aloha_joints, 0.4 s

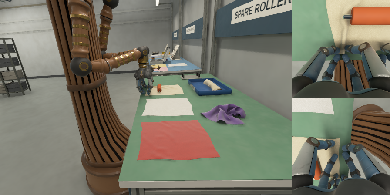R joints -54 -20 13 120 4 -100 -92, 327 -60 839, 0 0 -100, -70 72 0, 40, tips 0 -41 178, 17 0 179, 0 18 180, -31 1 179. L joints 3 -24 -21 122 -9 -99 149, 332 105 840, 0 0 -100, 70 -72 0, 26, tips 0 29 179, 18 -1 180, 0 -17 179, -17 0 179. Torso joints 546. Base. Camera 433 -1133 1186, -9 93 -34, 100 7 -7
[0.050, -0.423, -0.369, 2.124, -0.152, -1.724, 2.609, 0.14, 0.000, 0.029, 0.179, 0.018, -0.001, 0.180, 0.000, -0.017, 0.179, -0.017, 0.000, 0.179, -0.940, -0.346, 0.218, 2.089, 0.071, -1.752, -1.597, 0.20, 0.000, -0.041, 0.178, 0.017, 0.000, 0.179, 0.000, 0.018, 0.180, -0.031, 0.001, 0.179, 0.546, 0.000, 0.000, 0.000]

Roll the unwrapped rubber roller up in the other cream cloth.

[0.052, -0.413, -0.373, 2.114, -0.148, -1.730, 2.612, 0.10, 0.000, 0.029, 0.179, 0.017, 0.000, 0.179, 0.000, -0.009, 0.179, -0.009, 0.000, 0.179, -0.939, -0.342, 0.223, 2.082, 0.069, -1.757, -1.602, 0.16, 0.000, -0.041, 0.179, 0.008, 0.000, 0.179, 0.000, 0.009, 0.179, -0.029, 0.000, 0.179, 0.545, 0.000, 0.000, 0.000]
